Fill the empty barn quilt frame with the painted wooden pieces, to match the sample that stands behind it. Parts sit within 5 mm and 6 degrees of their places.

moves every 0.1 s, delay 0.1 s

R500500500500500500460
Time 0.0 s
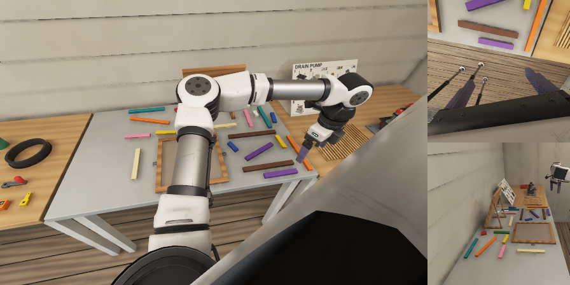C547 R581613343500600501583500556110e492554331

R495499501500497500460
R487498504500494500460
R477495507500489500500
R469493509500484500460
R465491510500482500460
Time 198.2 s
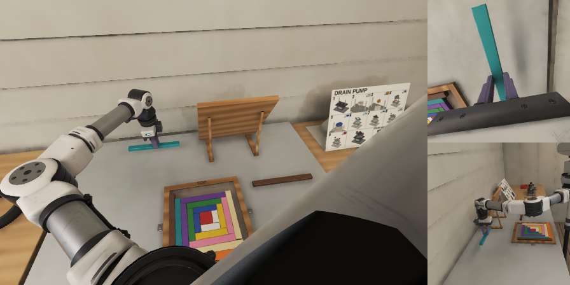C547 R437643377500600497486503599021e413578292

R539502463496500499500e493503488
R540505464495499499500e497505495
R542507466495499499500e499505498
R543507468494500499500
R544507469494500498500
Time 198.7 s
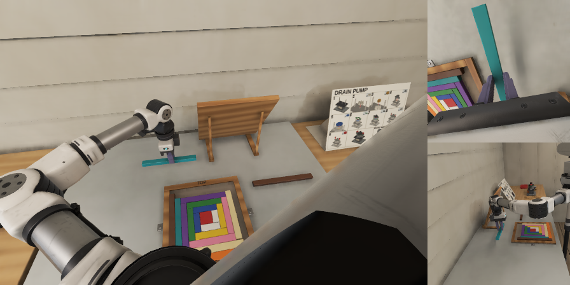C547 R458644357501600491485509598021e410579286

R544508469494499498500
R544508470494499499500
R541507472494500499500
R536506476495500499500
R529504481497499499500
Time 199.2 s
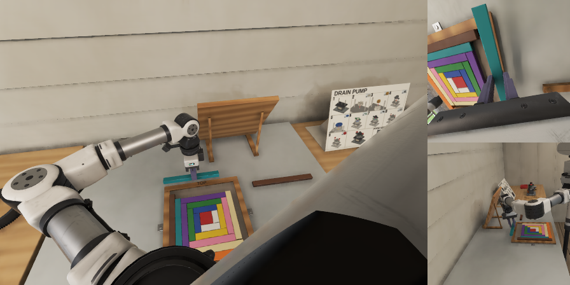C547 R481649341503598480485520597021e413582292

R522503485498499500500
R513502491498500500500
R505501497
hold
R500500500
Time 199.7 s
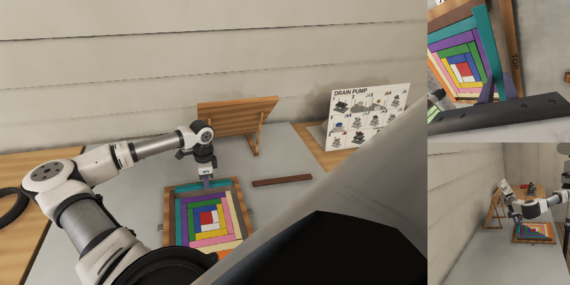C547 R491651334504597476484524596021e416583297

hold
R501504500
R501511499
R501515498e500511499
R501515499
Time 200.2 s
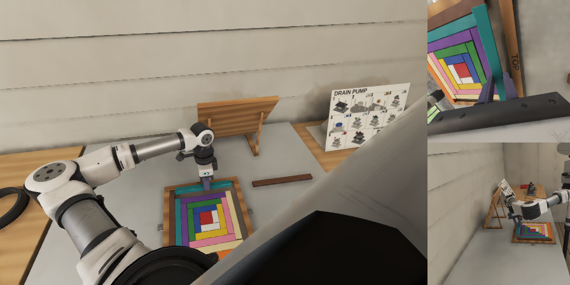C547 R492654334504597476484524596021e416584297

R499513498
R496509496
R496506496
R498504497
R499503498500500500510
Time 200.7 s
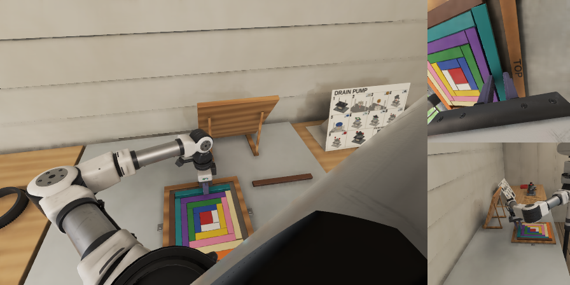C547 R491659332504597476484524596021e416588295

R500501499500500500509
R500500500
hold
hold
hold
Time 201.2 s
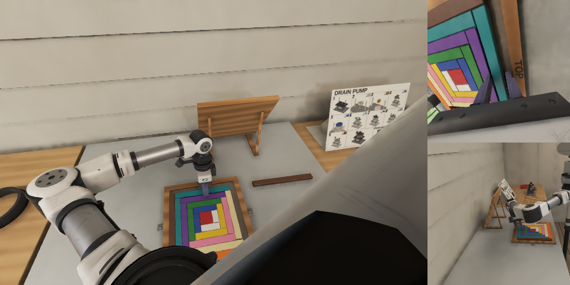C547 R491659332504597476484524596030e416588295

R500500498
R501500496
R501499495
R501499496
R500500497
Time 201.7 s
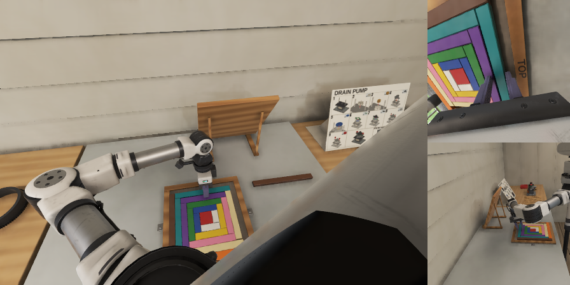C547 R491659330504597476484524596030e415588294

hold
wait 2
R500500501
R500498503
R500491504
R501484504500501499516
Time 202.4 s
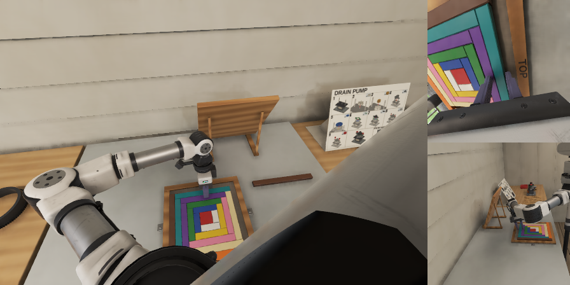C547 R491659330504597476484524596030e415588294

R510479503501505499500
R523477502502510498500
R538481498503515497500
R549488494503517497500
R554493492503517497500
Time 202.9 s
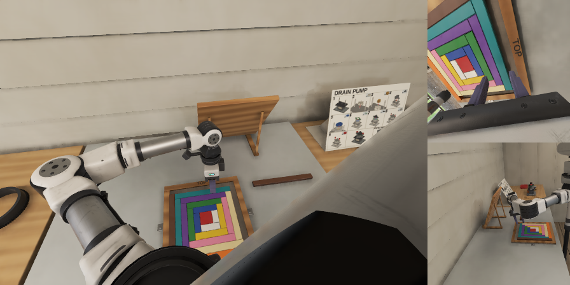C547 R501648331504598478498522598046e420584301

R555496492503517497500e537505535
R555498492503518497500e539508533
R555499492503518497500e544504532
R555500492503517497500e545503529
R555500492504517497500
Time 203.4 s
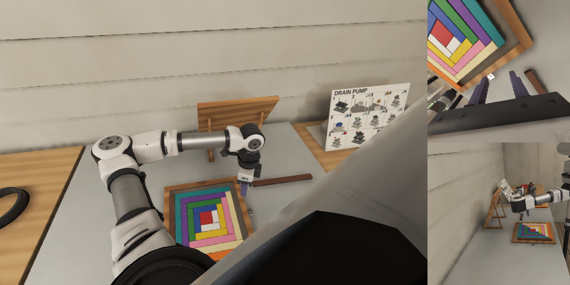C547 R531646327502599483532516593046e441585320

R555500492504517497500
R555501491503517497500
R555501492503518498500
R555502492503518498500
R555502492503517498500
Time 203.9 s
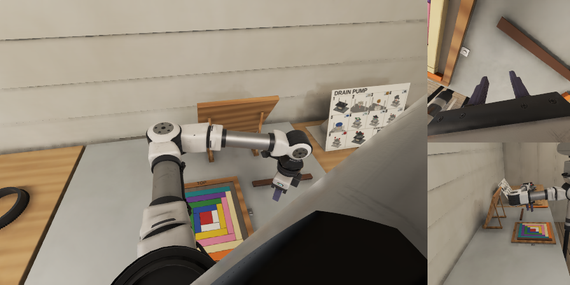C547 R561647323501599488561508578046e470586332

R554502492503517498500
R554503492503518498500
R555504492503518499500
R555504493503518499500
R554505493503517499500
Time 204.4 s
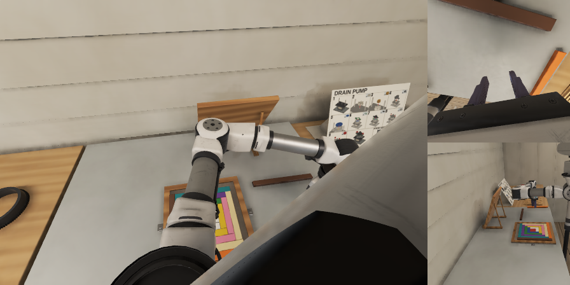C547 R591648318500600493584503554046e502585333

R554508493503517499500
R553510493503517499500
R545514494503516499500
R535517496503513499500
R521519498502508499500
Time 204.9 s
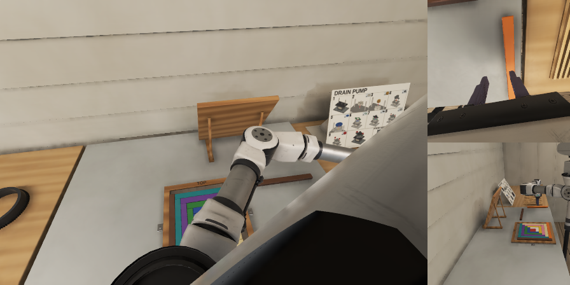C547 R620653314500600498597501524046e531586324

R508519500501504500500
R501515501
R499510501
hold
hold
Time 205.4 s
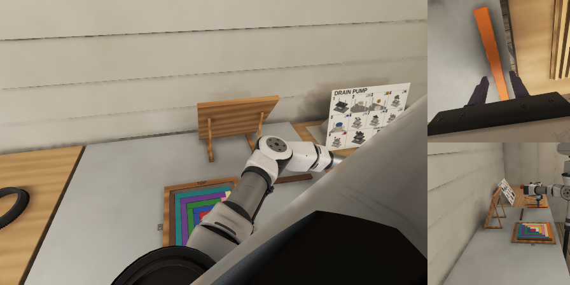C547 R626661314500600500599500516046e537589320

R500500500
hold
R500500500500500500466
hold
hold
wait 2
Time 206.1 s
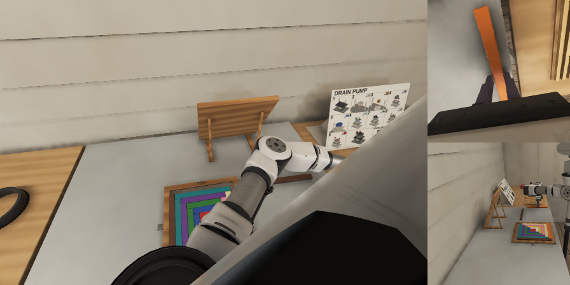C547 R625661314500600500599500516021e537590320

hold
R500499500
R500492500
R499483500
R492474500
R482470500e480488512
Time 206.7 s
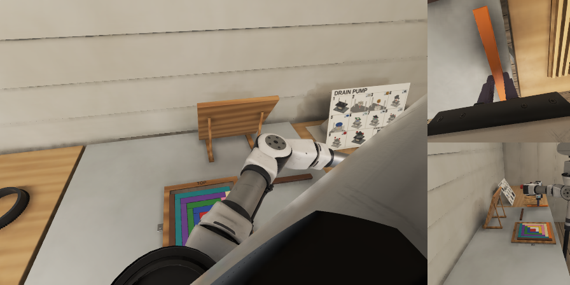C547 R625656314500600500599500516021e536588321

R466475500
R453483499
R446490499
R444494498
R444497498
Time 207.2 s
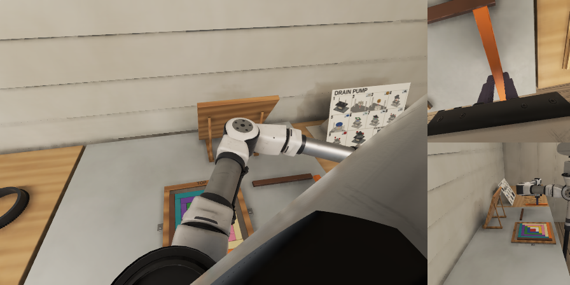C547 R602646313500600500599500516021e517582330

R444499498
R444501499
R444501499500500500500e444501502
R444502498e444501498
R444502498e444501494
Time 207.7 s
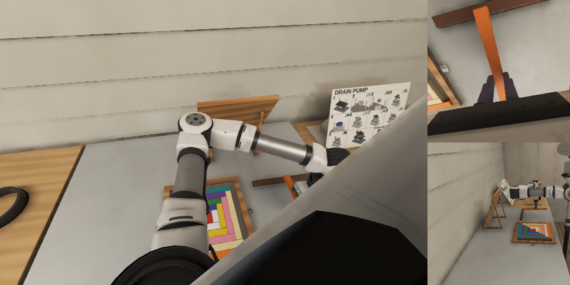C547 R572645312501600500599499516021e488580334

R444502499
R444504499
R445504499
R446505498
R452506498
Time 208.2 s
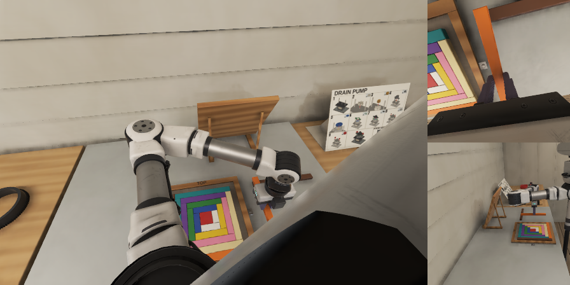C547 R542648311501600500599499516021e456581328

R459506499
R469506500
R478506500
R489503500
R497501500
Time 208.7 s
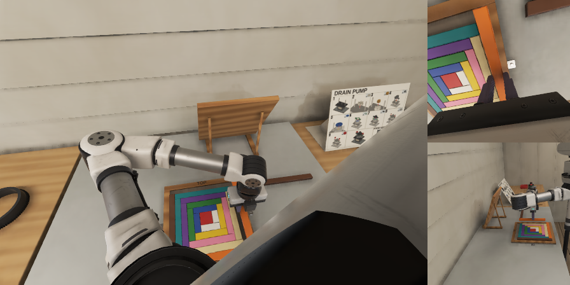C547 R524651311500600500599500516021e435580316

hold
hold
R500507501
R500513501
R500514501e501510500
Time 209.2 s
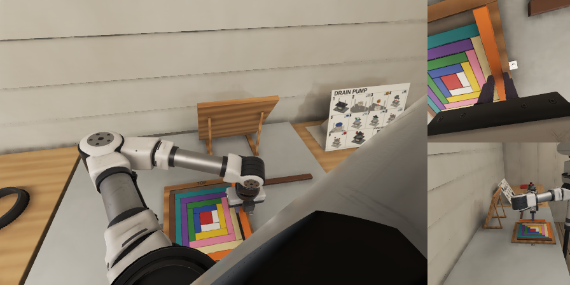C547 R523653311500600500599500516021e435580316

R500512500e499511499
R498507497e498506498
R496503495
R497502495500499501500
R499503497500499503500
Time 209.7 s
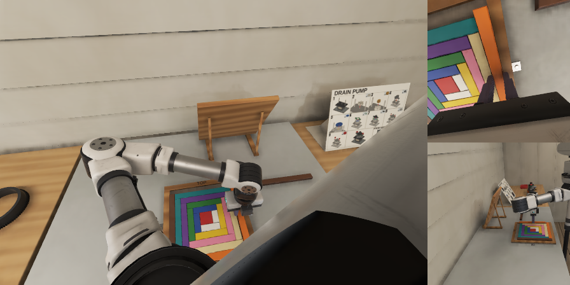C547 R522658310500600500599500516021e434584315

R500504498499500508500
R501503500498500513500
R501502500497500514500
R501502500497500513510
R501501500499500508509
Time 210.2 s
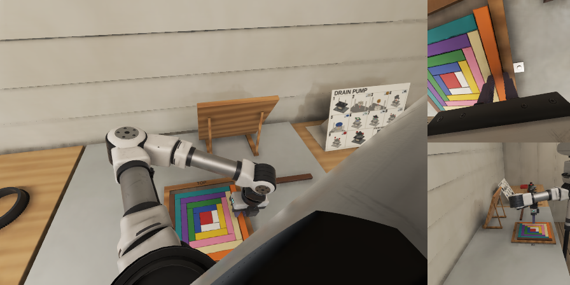C547 R523659309481598497597519516021e445582323

R501500500500500503500
hold
hold
R500500500
hold
hold
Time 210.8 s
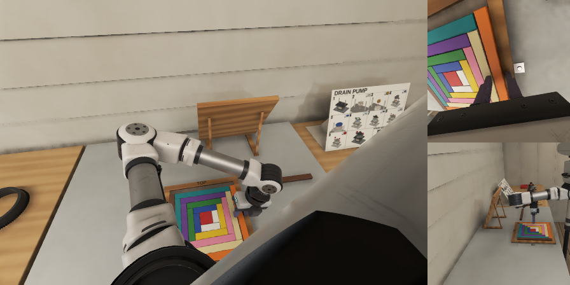C547 R523659309476597496596524516030e450581326

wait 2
R502492500
R504484501500499500516
R509479503502493499500
R514478507504486498500
R518482511504483498500
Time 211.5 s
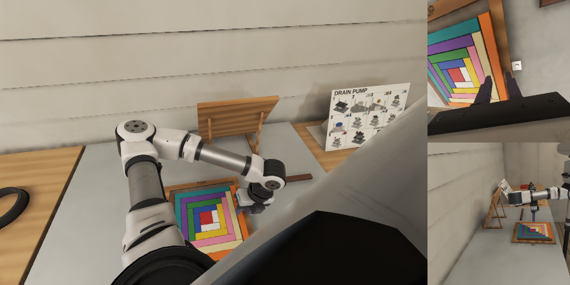C547 R525653310477597496595523521030e451579326

R522487515503482498500
R524492517504482498500
R525496517504482498500
R525498517504482498500e517504507
R525499517503483498500e517506506
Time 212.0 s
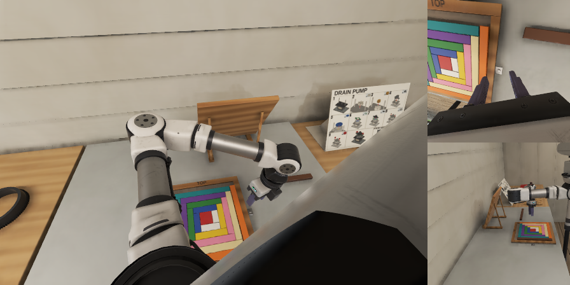C547 R537647318482598497583517553046e459577329

R525500518503483497500e517506505
R525500518504482497500
R525501517503482497500
R525502517503482497500
R525502518503482498500
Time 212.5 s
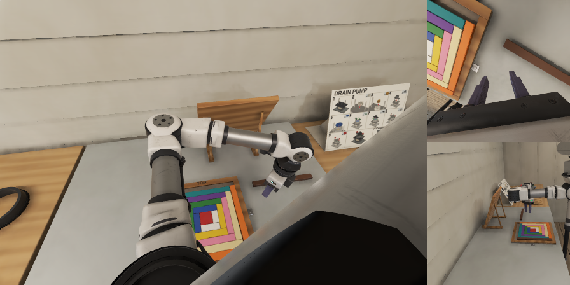C547 R551647327487599498561510578046e469580332

R525502518502482498500
R525503517502482497500
R525503517503482497500
R525504517502482497500
R525505517502482497500
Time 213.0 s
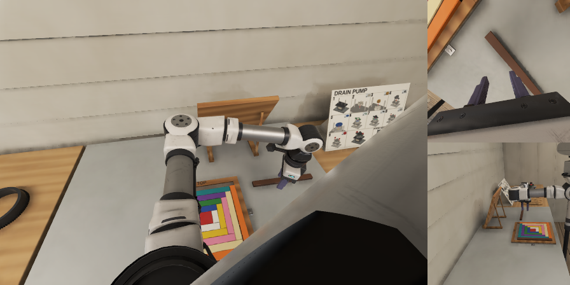C547 R565648337492600499531504595046e479581334

R525507517502482497500
R524509516501482497500
R521514515501482497500
R518518512501483497500
R511520507501489498500
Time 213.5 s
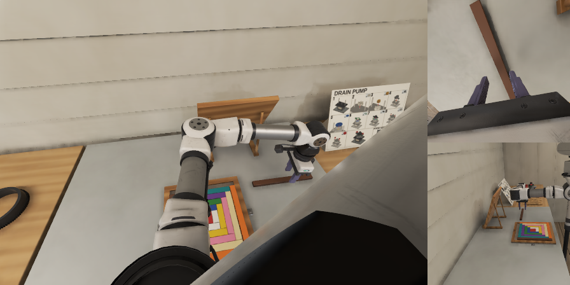C547 R578653346498600499497501600046e490585334

R504519503501495499500
R500514500
R500508500
R500504500
hold
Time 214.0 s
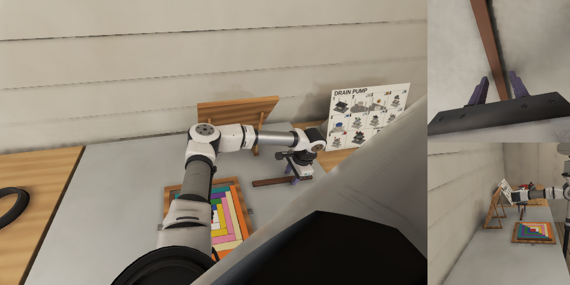C547 R580661348500600500486500599046e493590334

hold
hold
R500500500500500500466
hold
hold
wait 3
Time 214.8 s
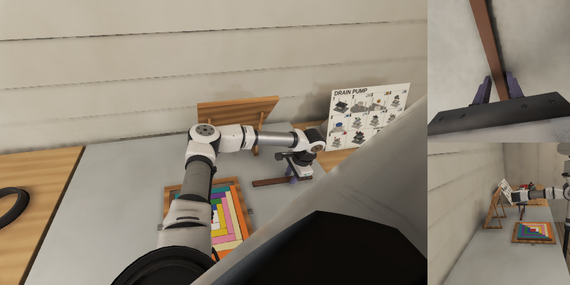C547 R580662348500600500486500599026e493590334

hold
hold
R500496500
R500488500
R496479500e494493501
R490471499
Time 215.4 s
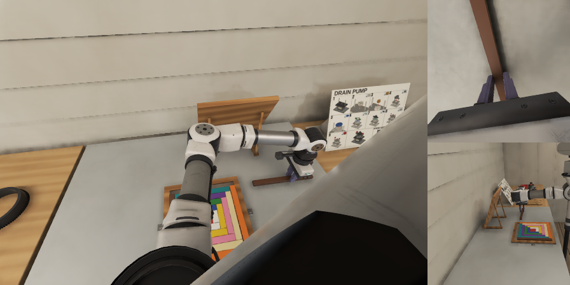C547 R580660348500600500486500599021e492589334

R477472498
R463478496
R452486495500499500500
R448492494
R447496494
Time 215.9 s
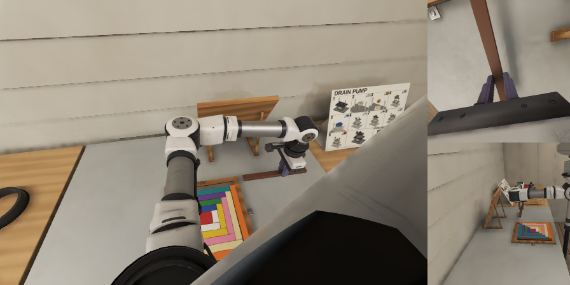C547 R565647346500600501485499599021e476583333

R447499495
R447501495
R447502495
R447502494499499501500e453501475
R447502494e453503471
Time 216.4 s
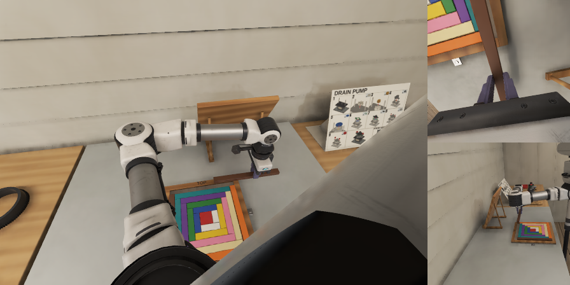C547 R536646343501600501485499599021e448581324

R448503495
R448504495500500500500
R451505495
R457506495
R466507497500499501500
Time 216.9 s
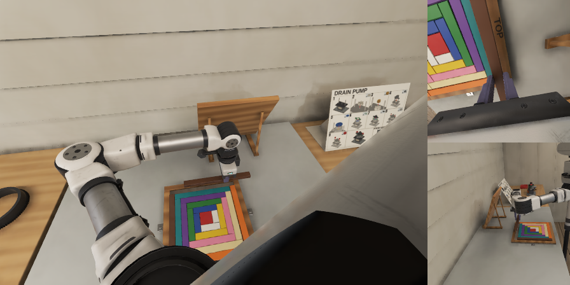C547 R508648340501600500484500599021e424582306

R476507498
R485505498
hold
hold
hold
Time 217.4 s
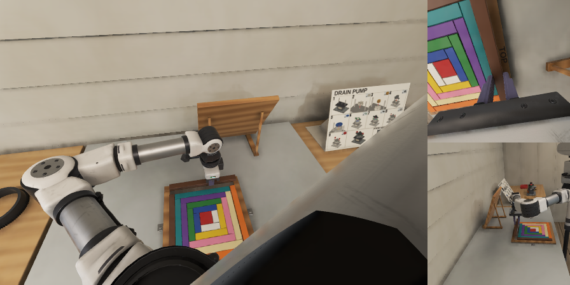C547 R496651339500600500483500599021e417582298

R498506500
R496512500
R498514500
R500512499
R500507496
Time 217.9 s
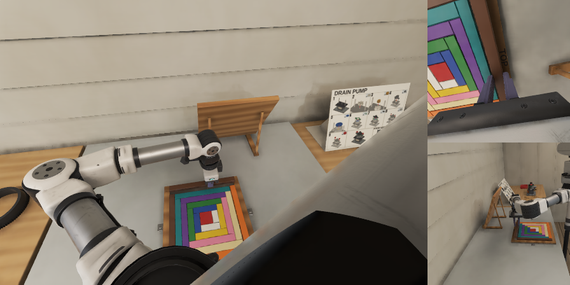C547 R495655339500600500483500599021e417583297

R499503494
R499501496500500498500
R499501498500500497500
R498501499
R497501499
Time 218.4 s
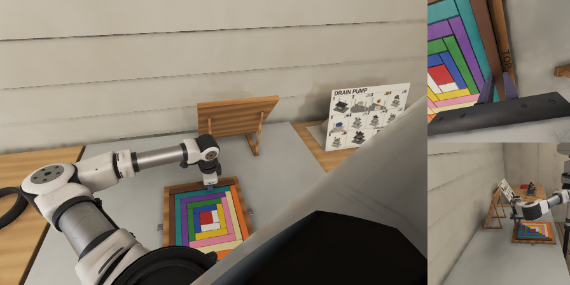C547 R495658337502600500484500599021e415585295

R498501499499500500500
R498502500496500501500
R498503500491500501500
R498503500487500500500
R498503500486500499500
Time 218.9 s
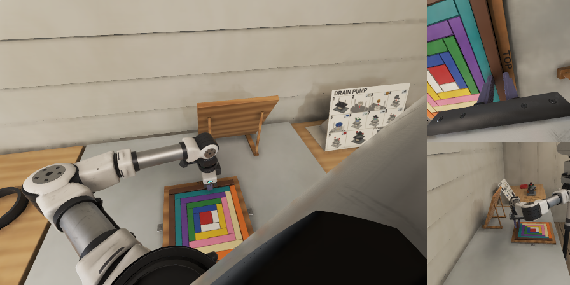C547 R494658337503600494484506598021e416586296

R498502500487500499510
R498501500491501499509
hold
hold
hold
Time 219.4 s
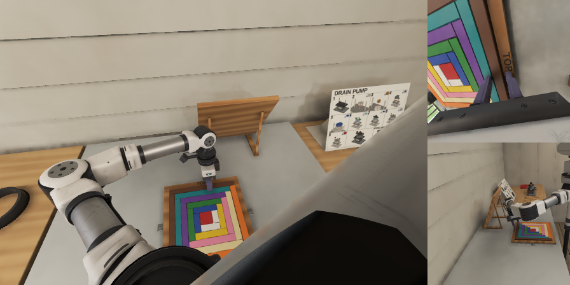C547 R494659337505597476485524596031e419587300

hold
hold
hold
R500493502
R499483505501500501540
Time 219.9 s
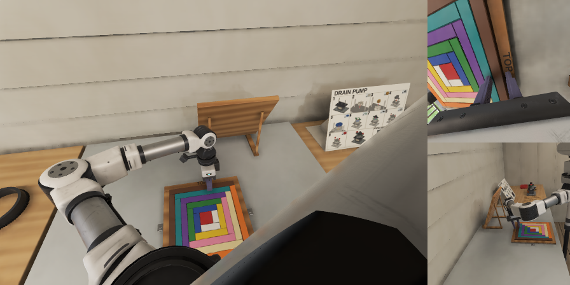C547 R494659337504597476485524596030e419587300

R498473507503500501540
R499465509505499501540e498483499
R498457510508499501540e496479496
R499452508511500502540
R500457498511500502540
